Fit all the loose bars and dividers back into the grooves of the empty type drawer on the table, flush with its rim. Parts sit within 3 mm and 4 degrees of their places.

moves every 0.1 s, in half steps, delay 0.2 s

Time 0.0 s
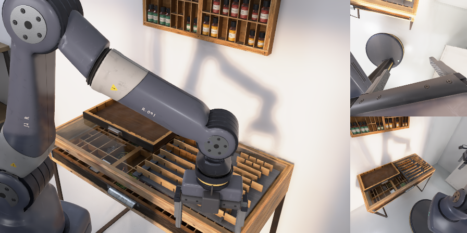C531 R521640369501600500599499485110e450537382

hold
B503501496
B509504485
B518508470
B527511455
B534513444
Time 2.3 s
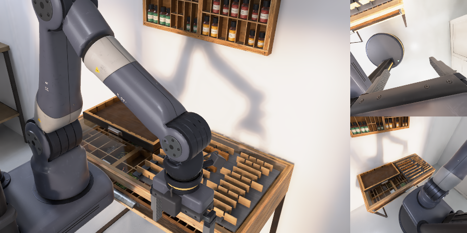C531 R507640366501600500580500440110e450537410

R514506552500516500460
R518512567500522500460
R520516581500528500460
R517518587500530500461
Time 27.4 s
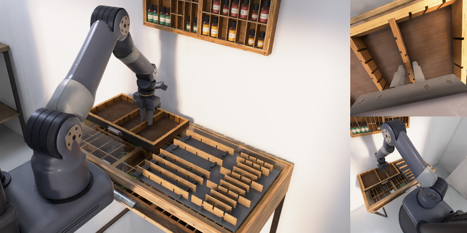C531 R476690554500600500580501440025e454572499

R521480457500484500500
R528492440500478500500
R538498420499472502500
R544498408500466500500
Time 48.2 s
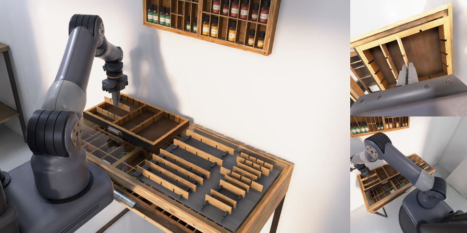C531 R440685581500600500560500580003e434581509

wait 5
R501500498
R502504496
R502510496
R499512497
R499508497
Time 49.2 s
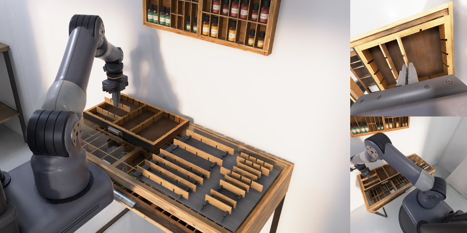C531 R440686581500600500560500580003e434581510

hold
hold
R501508498
R501516498
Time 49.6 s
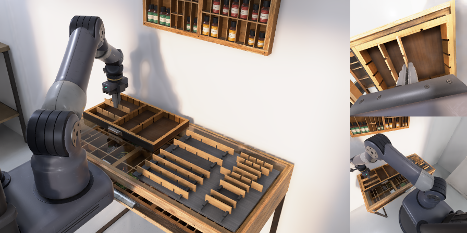C531 R440687581500600501560500580003e434582510

R501520498
R501522498
R501522498
R501518498
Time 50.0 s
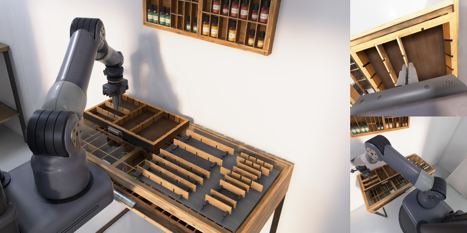C531 R440690581500600500560500580003e434584511

R499510497
hold
hold
R501508498500500500514
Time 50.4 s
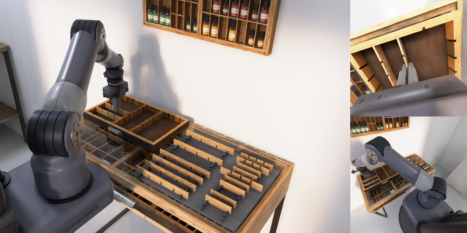C531 R440693581500600501561500580003e434586512

R501506498
hold
R501494498
hold
R499494497
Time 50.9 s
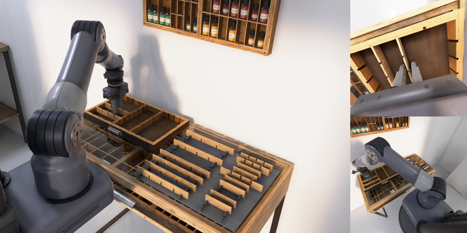C531 R440694581500600500560500580017e434586512

R499482497
R501460498
R505452494
R513458487
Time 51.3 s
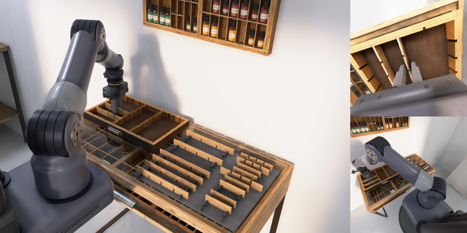C531 R440692581500600500561500580017e434585511

R526472475
R539486462
R554496446
R568498436
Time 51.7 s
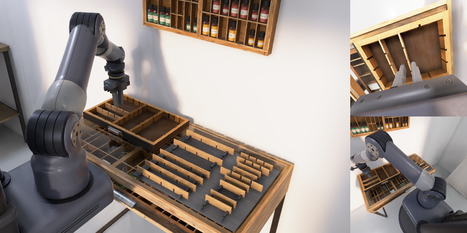C531 R443684578500600501561499580017e435578508

R574498428
R576498424
R579498423
R577498427
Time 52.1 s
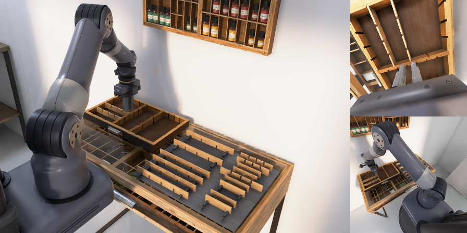C531 R457683565500600501561499580017e443571501

R578498425
R575498426
R575498426
R576498428
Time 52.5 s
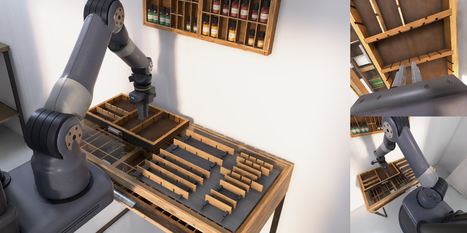C531 R474683549500600501560499580017e452564494

R577498427
R575498426
R578498425
R574498428
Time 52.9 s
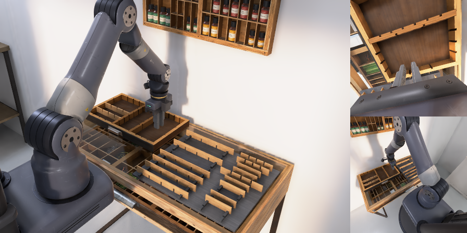C531 R491683533500600501561499580017e462561485

R577498427
R575500426
R575500426
R577498427
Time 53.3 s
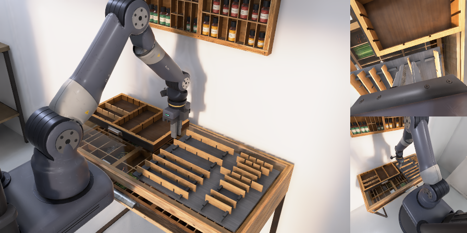C531 R509683517500600501561499580017e471560477

R577498427
R574500428
R577500427
R576498428
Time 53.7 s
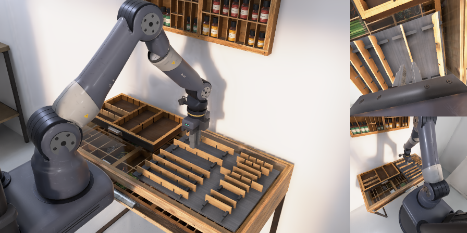C531 R525683501500600501560499580017e480561468

R574498428
R574500428
R572500431
R564502440
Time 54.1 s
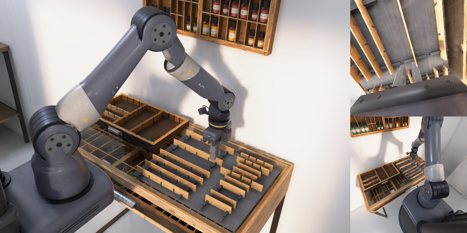C531 R543683484500600501561499580017e489564459

R551502452
R538504461
R528504471
R518504482
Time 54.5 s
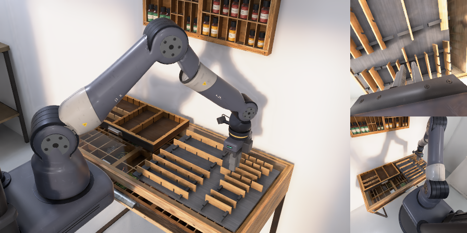C531 R557684471500600501560499580017e496569452

R509502491
R503500495
hold
hold
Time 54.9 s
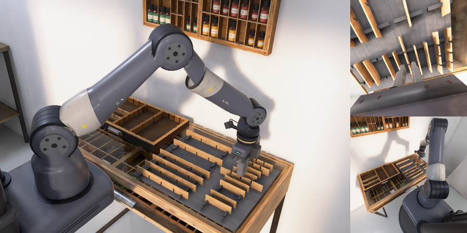C531 R561685467501600500561499580017e499572449

R497498501
hold
hold
hold
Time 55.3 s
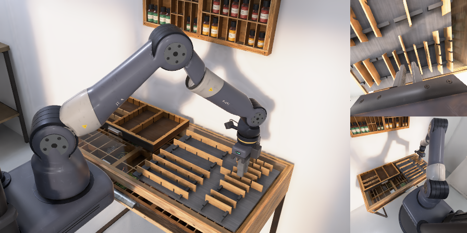C531 R561685467501600500561499580017e499572449

R498508499
R497528501
R496536503
R497526501
R498514499500500500483
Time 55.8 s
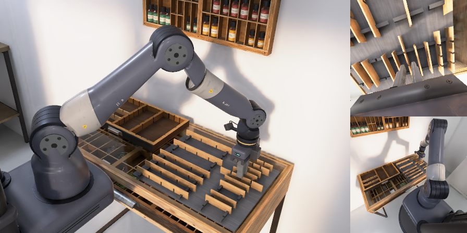C531 R561688467501600500561499580017e500573450

R498506499
R498502499
R498500499
hold
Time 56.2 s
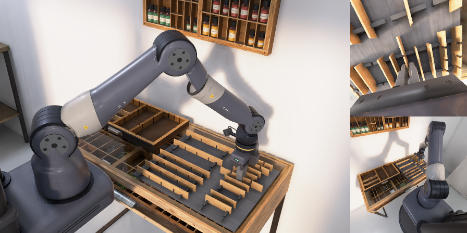C531 R561692467500600500560500580004e501576450

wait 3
R498490499
R498472499
R496456504
R489452513
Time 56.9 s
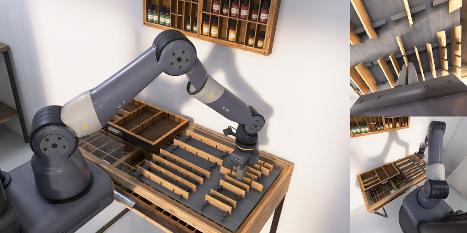C531 R561691467500600500561500580003e501576450

R476464526
R462484539
R448496555
R436498569
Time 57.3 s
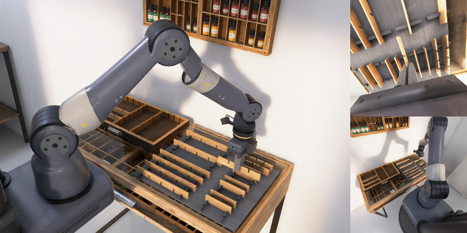C531 R557682471501600500561499580003e497569451

R428498576
R428498576
R428498578
R428500576
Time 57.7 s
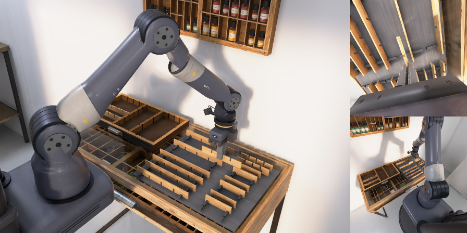C531 R543682487501600500561500580003e490565459

R428498578
R426498577
R428500576
R428500576
